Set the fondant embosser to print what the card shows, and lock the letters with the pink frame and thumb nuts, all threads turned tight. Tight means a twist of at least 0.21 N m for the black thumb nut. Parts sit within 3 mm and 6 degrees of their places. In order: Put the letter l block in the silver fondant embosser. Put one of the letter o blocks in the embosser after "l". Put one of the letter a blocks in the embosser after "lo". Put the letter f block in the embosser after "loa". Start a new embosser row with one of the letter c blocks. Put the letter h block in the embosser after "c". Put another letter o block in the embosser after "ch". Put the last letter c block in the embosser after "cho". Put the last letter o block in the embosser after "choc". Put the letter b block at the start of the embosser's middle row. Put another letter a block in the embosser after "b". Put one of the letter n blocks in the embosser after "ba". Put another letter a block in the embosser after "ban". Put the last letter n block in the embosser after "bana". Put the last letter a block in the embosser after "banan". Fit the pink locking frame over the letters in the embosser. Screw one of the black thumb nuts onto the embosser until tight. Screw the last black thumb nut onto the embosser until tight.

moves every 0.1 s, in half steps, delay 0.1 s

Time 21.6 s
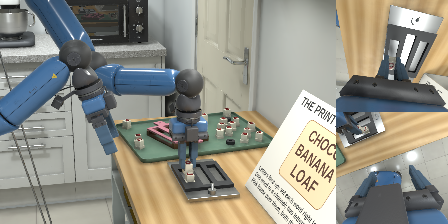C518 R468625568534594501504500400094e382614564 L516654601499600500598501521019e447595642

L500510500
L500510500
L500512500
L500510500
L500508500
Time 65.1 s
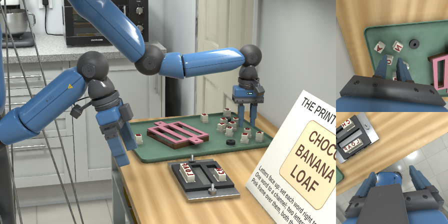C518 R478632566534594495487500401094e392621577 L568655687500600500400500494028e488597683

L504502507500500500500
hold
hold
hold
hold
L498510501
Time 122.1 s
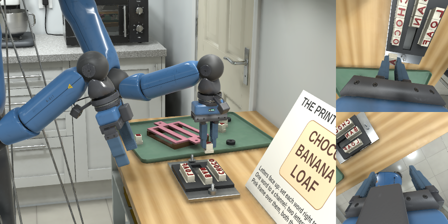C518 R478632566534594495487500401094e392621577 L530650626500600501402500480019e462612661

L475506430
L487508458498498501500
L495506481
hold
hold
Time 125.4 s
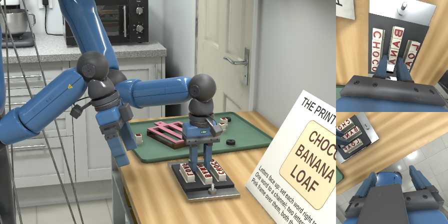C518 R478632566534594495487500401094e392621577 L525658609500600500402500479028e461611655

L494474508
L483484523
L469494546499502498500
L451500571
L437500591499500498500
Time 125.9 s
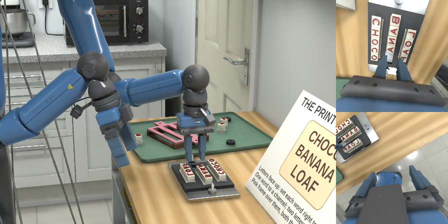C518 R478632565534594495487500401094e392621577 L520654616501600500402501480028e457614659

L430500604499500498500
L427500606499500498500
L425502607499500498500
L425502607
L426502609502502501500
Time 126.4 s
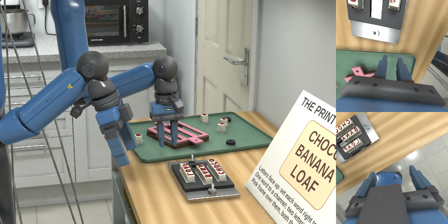C518 R478632566534594495487500401094e392621577 L500654644504600498402503480028e433621677

L428500608
L430500602503500503500
L434502592503500503500
L451508571503500503500
L469512546503500503500
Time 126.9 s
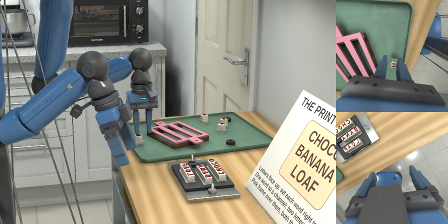C518 R478632566534594495487500401094e392621577 L482654671502600499402501480028e406618683

L485510523
L496506509
hold
hold
hold
L500508500501502502500
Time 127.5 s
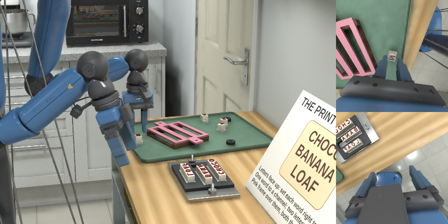C518 R478632566534594495487500401094e392621577 L479656676501600500402501480028e401617681

L500518500
L502522499
L500522500
L500514500
L500508500500500500472
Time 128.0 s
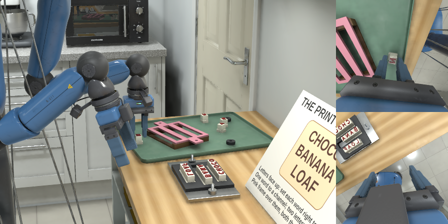C518 R478632566534594495487500401094e392621577 L479660676500600500402500481028e401617681

hold
hold
hold
hold
hold
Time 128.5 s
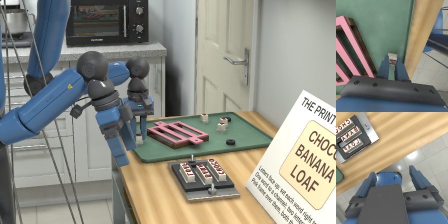C518 R478632566534594495487500401094e392621577 L479661676500600500402500481019e401617681

L500498500
L500490500
L500480500501500498500
L502462499501500496500
L501448498499500496500
L510456489498500494500
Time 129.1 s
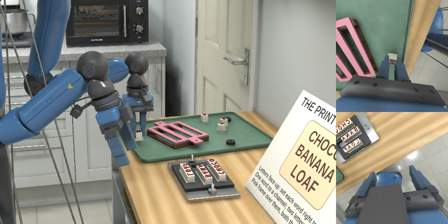C518 R478632566534594495487500401094e392621577 L479657676501600501402501481019e401617681

L522474473498500494500
L539488446498500494500
L558496422497498495500
L572500404495498495500
L579500394
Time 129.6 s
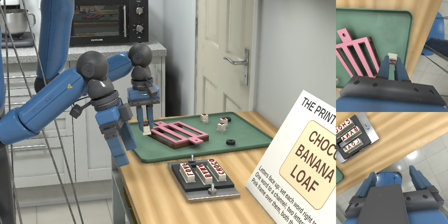C518 R477632566534594495487500401094e392621577 L487650665507600499402506481019e411619683

L580500390496500499500
L578500390496500501500
L579500392499498504500
L577498392500498506500
L573498400501500504500
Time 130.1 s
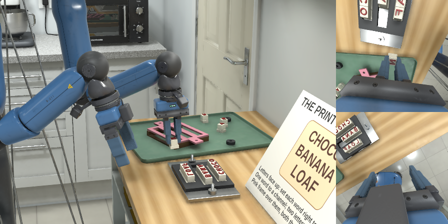C518 R478632566534594495487500401094e392621577 L509650635506600498402505480019e440620672

L564500413501500504500
L546504438501498504500
L528508464501498504500
L512506484501500502500
L503502497
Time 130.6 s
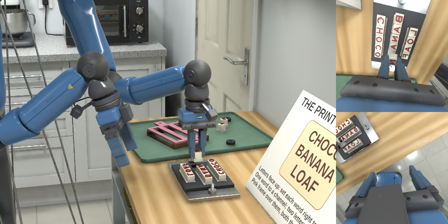C518 R478632565534594495487500401094e392621577 L523651615501600500402501479019e458613658

L501500502500500500500
hold
hold
hold
hold
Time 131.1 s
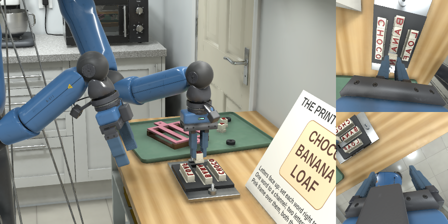C518 R478632566534594495487500401094e392621577 L524652614500600500402500479019e459612658

L500502500
L499506498501500502500
L499508498
L499510498
L500510500
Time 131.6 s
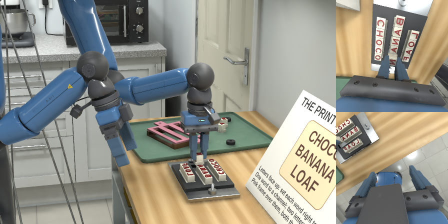C518 R478632566534594495487500401094e392621577 L524653614499600500402500479019e459612658

L500510500
L500510500
L498510501
L498512501
L500512500
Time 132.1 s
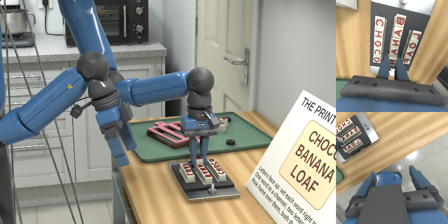C518 R478632566534594495487500401094e392621577 L524656614499600500402500479019e459613658

L500510500
L500510500
L500508500
L500506500
L499504498
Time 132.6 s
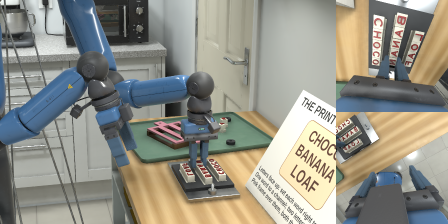C518 R478632566534594495487500401094e392621577 L524659614499600500402500479019e459613658

L499504498500500500510
L502502499500500500509
hold
L500500500
hold
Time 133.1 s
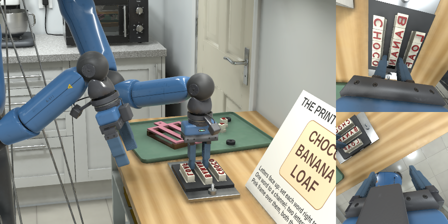C518 R478632566534594495487500401094e392621577 L524660614499600500402500479029e459613658

hold
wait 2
L500490500
L500480500
L501474502
L502474508500502500500
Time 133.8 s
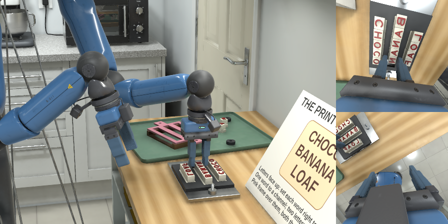C518 R478632566534594495487500401094e392621577 L524657614500600500402500479028e459613658

L507482527500508500500
L513494550500516500500
L521500579500524500500
L527500602500532500500
L532500613500534500500
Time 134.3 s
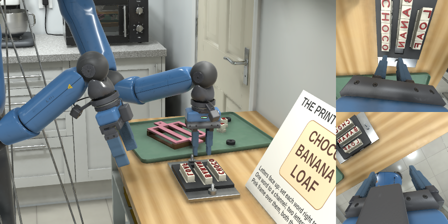C518 R478632565534594495487500401094e392621577 L528654628500600500400500493028e459614662

L532500618502536499500
L532500618502536499500
L532498618500536500500
L534498619500536500500
L534500619502536499500
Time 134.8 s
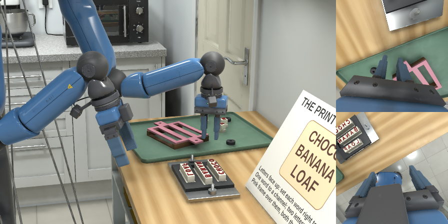C518 R478632565534594495487500401094e392621577 L536654660500600499404500527028e460615673

L534500619502538499500
L533500617502536499500
L532498612502534499500
L527500602502532499500
L521504577502524499500
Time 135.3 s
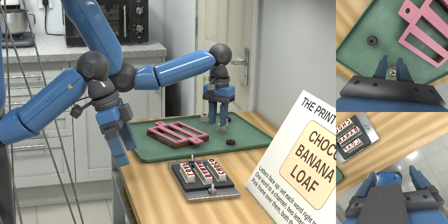C518 R478632566534594495487500401094e392621577 L545654692500600500418500558028e467612682

L515508550500516500500
L508508523
L502504508
L500500500
hold
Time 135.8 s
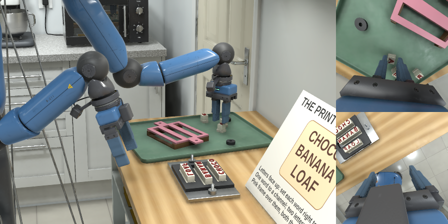C518 R478632566534594495487500401094e392621577 L548656701500600500424500566028e471610687

hold
hold
L501510502502502499500
L502520501
L500522500
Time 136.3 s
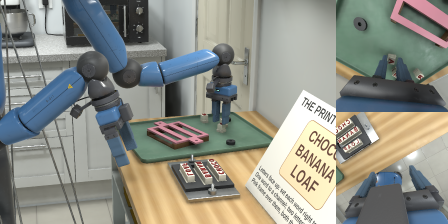C518 R478632566534594495487500401094e392621577 L548657701500600501425500566028e470610687

L500520500
L500516500
L500508500499500498472
hold
hold
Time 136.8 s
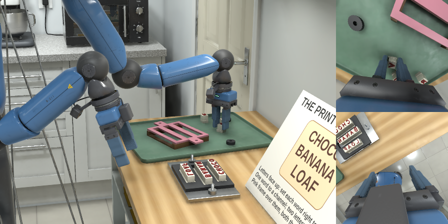C518 R478632566534594495487500401094e392621577 L548662701500600500425500566028e470610687

hold
hold
hold
L500498500
L500490500
L500480500
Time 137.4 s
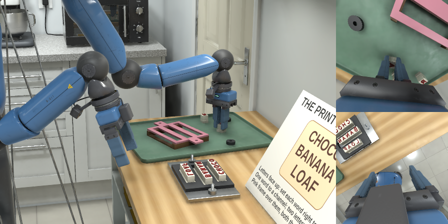C518 R478632566534594495487500401094e392621577 L548661701501600500425500566019e470610687

L500462500
L499448498500502500500
L494454487501510502500
L490472472501522502500
L483488443500544500500
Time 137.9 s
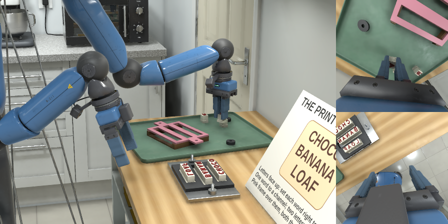C518 R478632566534594495487500401094e392621577 L548651700501600501427500569019e471610687

L473496414500566500500
L465500393500582500500
L463500384500590500500
L462500380500592500500
L461500378500594500500
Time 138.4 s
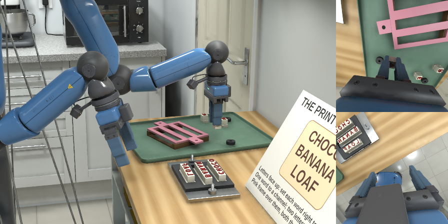C518 R478632566534594495487500401094e392621577 L541650676501600501483499599019e463614678

L461502378500594500500
L464500379500594500500
L462500380499594502500
L462500380499592502500
L464500389501586502500
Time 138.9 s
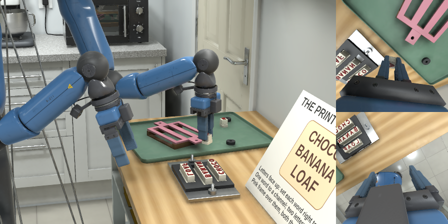C518 R478632566534594495487500401094e392621577 L530650643501600500567499575019e457615669

L470500403501576502500
L479506429499556502500
L487510458498532501500
L493508483498514501500
hold
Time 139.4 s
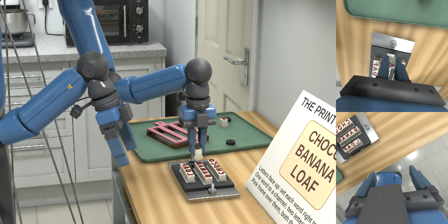C518 R478632565534594495487500401094e392621577 L523651620500600500597500523019e457614661

L500500500500500500500
hold
hold
hold
hold
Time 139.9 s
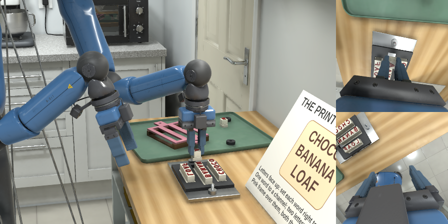C518 R478632566534594495487500401094e392621577 L522652620500600500598500521019e457614661

L501504502
L501508502
L498510501
L498510501
L500510500500502500500
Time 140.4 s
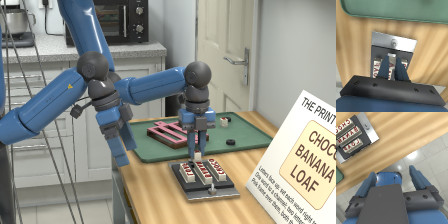C518 R478632566534594495487500401094e392621577 L522653620500600500598500521019e457614661

L499510498
L499510498
L499512498
L500510500
L500510500
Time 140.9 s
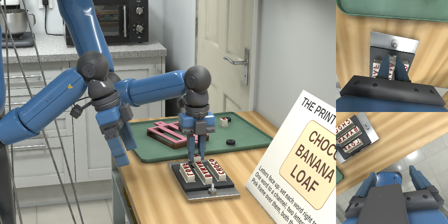C518 R478632566534594495487500401094e392621577 L522656619500600500598500520019e456614661

L500510500
L500508500
L500506500
L500504500
L500504500500500500510
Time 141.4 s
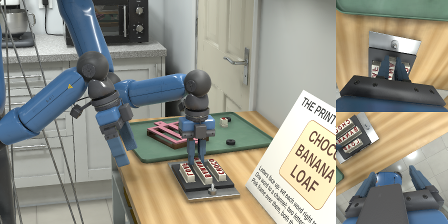C518 R478632566534594495487500401094e392621577 L522659619500600500598500520019e456614661

L500502500500500500509
hold
hold
hold
L500500500
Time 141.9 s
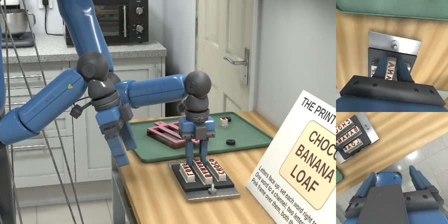C518 R478632566534594495487500401094e392621577 L522660619500600500598500520029e456614661

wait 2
L500498500
L500490500
L500480500500500500514
L499474502500498500500
L500474508
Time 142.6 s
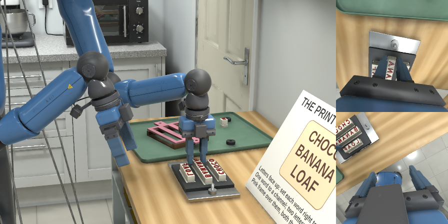C518 R478632566534594495487500401094e392621577 L523658619500600500598500520028e456614661

L501484529500494500500
L503496551500488500500
L502500578500480500500
L504500600500476500500
L505500611500474500500
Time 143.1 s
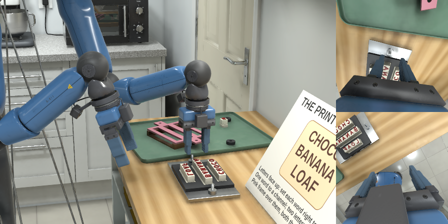C518 R478632565534594495487500401094e392621577 L523654630500600500595500530042e454616666

L505500612500472500500
L506500608502474499500
L506500598502476499500
L503508574502482501500
L503514549502488501500
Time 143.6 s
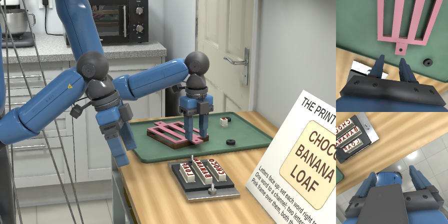C518 R478632566534594495487500401094e392621577 L525654660500600499585500552042e449618675

L502512524
L500506508500498500500
hold
hold
hold
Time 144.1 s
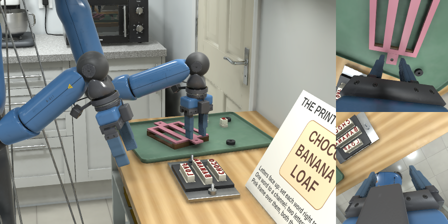C518 R478632566534594495487500401094e392621577 L525657666500600500582500557042e448618677

L500510500
L501518502501500498500
L499522502
L498520501
L500514500
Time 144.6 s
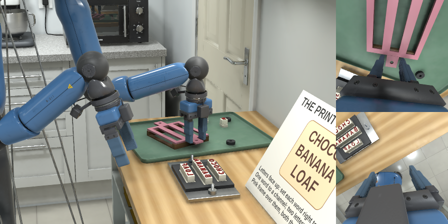C518 R478632566534594495487500401094e392621577 L525660667501600500582499557042e447619677

L500506500500500500460
L500502500500500500460
L500500500500500500460
L500500500500500500461
hold
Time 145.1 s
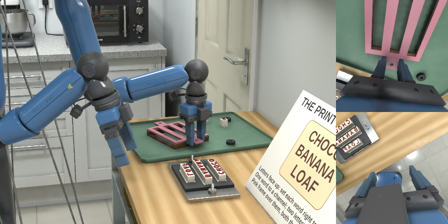C518 R478632566534594495487500401094e392621577 L525662667501600501582499557032e447619677

hold
L500498500
L500488500
L500478500
L500470500
L499466496
L501476479501502502500
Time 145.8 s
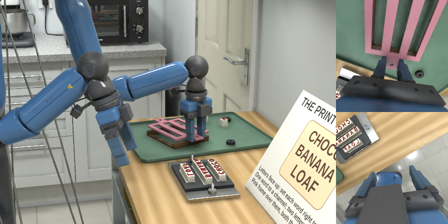C518 R478632566534594495487500401094e392621577 L525658667501600500582499557032e447619677

L503490458501506502500
L506498428500510500500
L507500401500514500500
L507500386500514500500
L507498380500516500500
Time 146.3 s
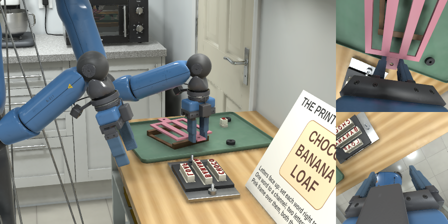C518 R478632566534594495487500401094e392621577 L526655652500600501586499551032e452617672

L509498378500516500500
L508498376498516501500
L508498376498516501500
L509498378500518500500
L509498378500518500500
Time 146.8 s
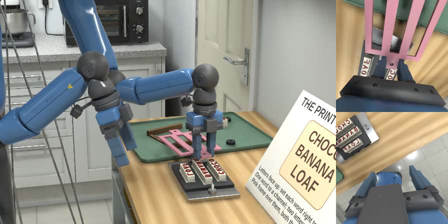C518 R478632566534594495487500401094e392621577 L528655618500600501593500538032e461612659

L507498378498516501500
L507498386498514501500
L507498401500512500500
L506498428500510500500
L503500458
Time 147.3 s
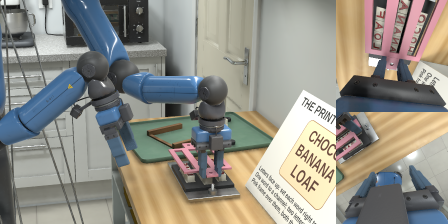C518 R478632565534594495487500401094e392621577 L530655587500600501597500524032e471599640

L502500483498502499500
hold
hold
hold
hold
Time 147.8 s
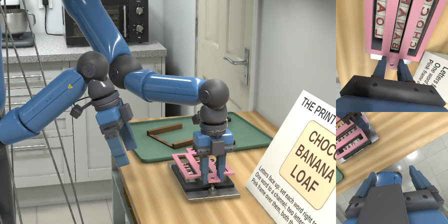C518 R478632566534594495487500401094e392621577 L531655581500600499598500521032e472596636

L500500500502500501500
L502504499
L502508501504500499500
L501510502
L500510500
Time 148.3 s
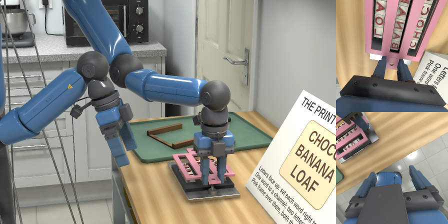C518 R478632565534594495487500401094e392621577 L531656581500600501598500521032e473595636

L500508500
L498508501
L498510501
L501514502
L502510499
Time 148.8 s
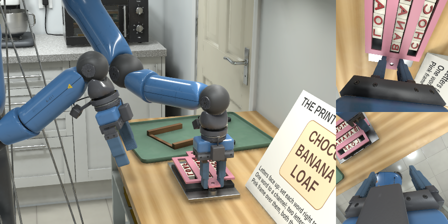C518 R478632566534594495487500401094e392621577 L531659581500600501598499521032e473595635

L500510500
L500510500
L500508500
hold
hold
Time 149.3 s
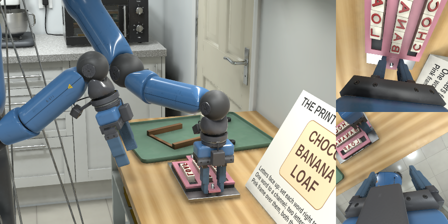C518 R478632566534594495487500401094e392621577 L531662581500600501598499521032e473595635

hold
hold
L501502502500500500510
hold
hold
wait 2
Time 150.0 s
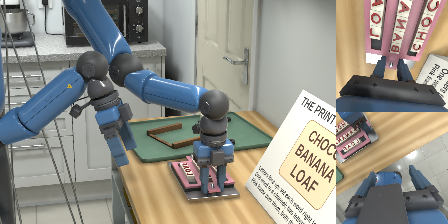C518 R478632565534594495487500401094e392621577 L531662581501600501598499521040e473595635

hold
L498494501
L498486501
L498474501
L500460500
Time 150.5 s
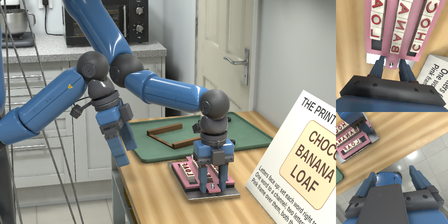C518 R478632566534594495487500401094e392621577 L531661581501600501598499521042e473595636

L502462506500496500500
L503478518500490500500
L505492542500476500500
L513496573500456500500
L517500601500440500500
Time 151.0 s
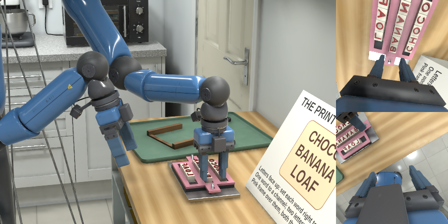C518 R478632565534594495487500401094e392621577 L532654586501600501595499530042e472598639

L519500617500430500500
L519500625500426500500
L522500627500424500500
L522500627500422500500
L521500625500424500500
